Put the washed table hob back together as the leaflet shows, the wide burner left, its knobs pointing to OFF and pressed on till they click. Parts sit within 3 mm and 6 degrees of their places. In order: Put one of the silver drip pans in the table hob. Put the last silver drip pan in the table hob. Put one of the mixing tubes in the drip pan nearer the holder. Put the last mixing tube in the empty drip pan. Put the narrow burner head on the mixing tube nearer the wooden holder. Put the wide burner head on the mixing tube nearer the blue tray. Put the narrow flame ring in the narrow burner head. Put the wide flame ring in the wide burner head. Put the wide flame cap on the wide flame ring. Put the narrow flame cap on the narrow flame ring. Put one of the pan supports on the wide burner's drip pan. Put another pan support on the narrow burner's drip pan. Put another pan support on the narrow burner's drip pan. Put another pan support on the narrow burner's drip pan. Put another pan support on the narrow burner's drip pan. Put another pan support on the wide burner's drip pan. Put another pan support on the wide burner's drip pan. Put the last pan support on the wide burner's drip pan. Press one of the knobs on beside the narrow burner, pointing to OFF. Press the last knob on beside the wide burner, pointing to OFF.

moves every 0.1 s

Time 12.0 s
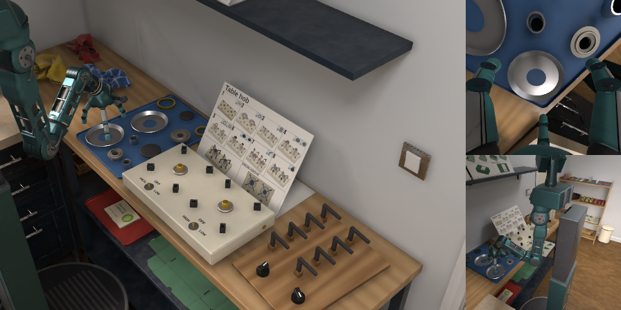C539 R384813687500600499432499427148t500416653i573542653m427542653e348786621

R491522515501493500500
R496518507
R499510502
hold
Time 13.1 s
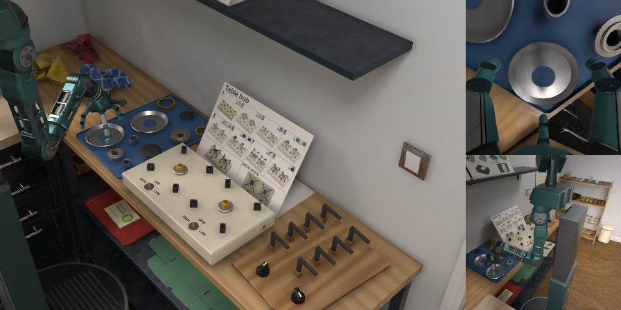C539 R382821691500600500436500423148t500416653i573542653m427542653e347786620

R499514500
R499516500
R500514500
R501509501
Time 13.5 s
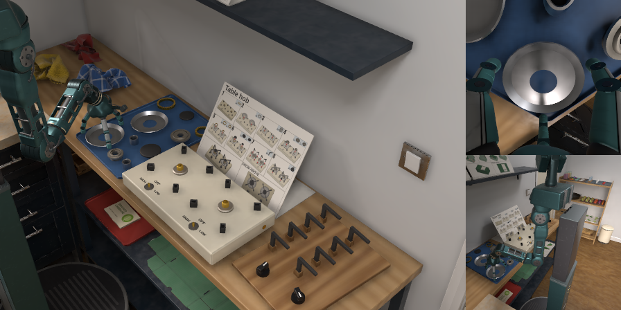C539 R382827691500600500436500423148t500416653i573542653m427542653e346786618

hold
R500502500
hold
hold
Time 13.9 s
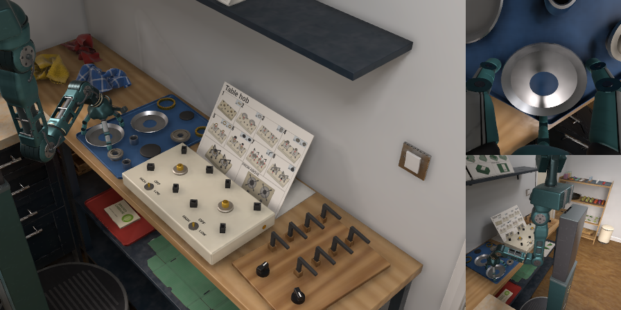C539 R382828691500600500436500423148t500416653i573542653m427542653e346786618

Rt500503500i498499500m502499500
Rt500505500i496498500m504498500
hold
Rt500504500i496498500m504498500
Rt500503500i501500500m504498500
Rt500503500m499500500
Rt500501500i496498501m503498501
